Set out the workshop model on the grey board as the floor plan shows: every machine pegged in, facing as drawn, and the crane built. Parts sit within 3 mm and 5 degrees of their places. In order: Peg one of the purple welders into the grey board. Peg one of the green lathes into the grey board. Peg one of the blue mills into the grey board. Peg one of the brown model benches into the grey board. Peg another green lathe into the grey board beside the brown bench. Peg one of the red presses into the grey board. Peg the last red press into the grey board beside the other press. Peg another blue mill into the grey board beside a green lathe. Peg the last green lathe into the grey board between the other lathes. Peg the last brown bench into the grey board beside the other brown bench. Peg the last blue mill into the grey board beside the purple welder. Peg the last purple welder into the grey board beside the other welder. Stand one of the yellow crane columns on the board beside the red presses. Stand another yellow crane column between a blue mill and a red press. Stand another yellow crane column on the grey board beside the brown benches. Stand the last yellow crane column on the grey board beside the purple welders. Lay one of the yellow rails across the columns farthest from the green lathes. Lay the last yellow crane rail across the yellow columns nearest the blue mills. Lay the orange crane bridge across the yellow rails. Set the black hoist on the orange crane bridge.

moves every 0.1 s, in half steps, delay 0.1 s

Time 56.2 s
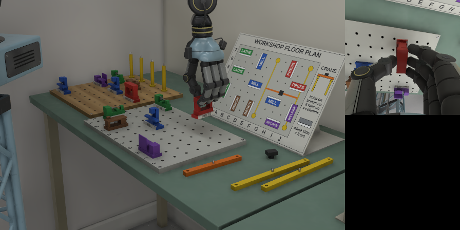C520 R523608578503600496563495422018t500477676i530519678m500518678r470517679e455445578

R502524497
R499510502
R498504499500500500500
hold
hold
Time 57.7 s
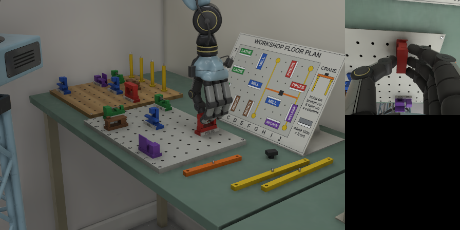C520 R524617576502600498560497420017t500477676i530519678m500518678r470517679e461450577

R498500499t500506498i500497498m500495498r500496498
R498498499t500502499i500499499m500498499r500499499
Rt500499500i500501500m500501500r500501500
hold
Rt500499500i500501500m500501500r500501500
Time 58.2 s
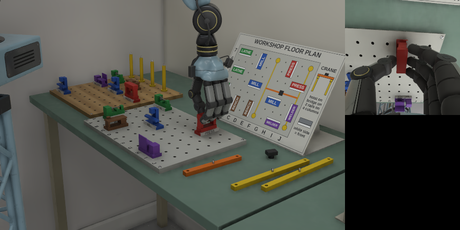C520 R524617576502600498560497420020t500476676i530520678m500519678r470519679e461450577

Rt500499500i500502500m500501500r500501500
Rt500497500i500503500m500503500r500503500
Rt500493500i500506500m500508500r500507500
R500494500t500494500m500507500r500508500
R500484500t500497500
R500470500i500502501
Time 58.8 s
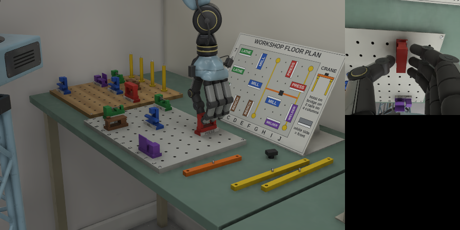C520 R524616576502600498560497420033t500470676i530525678m500526678r470526679e460449576

R500456500t500501500
R496460502499498502500i500501500r500500499
R493474507499496502500
R484488521500488500500
R470496535500478500500
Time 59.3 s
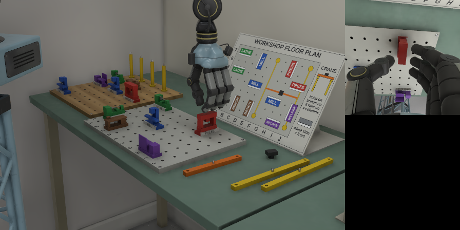C520 R523607578502600498562497422034t500470676i530527678m500527678r470527678e455444576

R454498556498468499500
R439498575498458499500
R428500589498450499500
R422500595500446500500
R421500596500444500500
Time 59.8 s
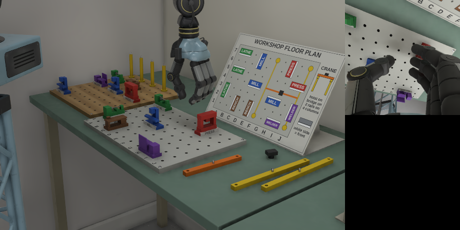C520 R508607596503600498587496451033t500470676i530527678m500527678r470527678e444440582

R420500598500444500500
R420498598500444500500
R421498596501444498500
R421500596501444498500
R421500596501446498500
